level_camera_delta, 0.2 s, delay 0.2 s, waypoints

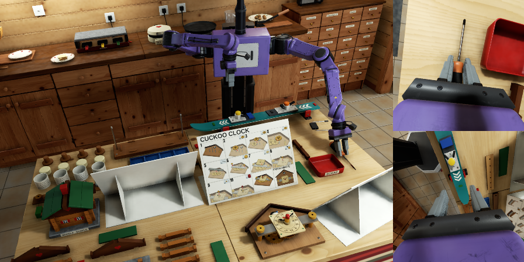R 123 768 1544, 0 100 0, 13 0 -99, 52. L 651 1054 1270, 12 86 -49, -97 0 -24, 26. Base. Camera 1078, -4 57 82, 100 6 0

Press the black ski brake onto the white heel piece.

R501501500 L500501500501499500514 B500500500
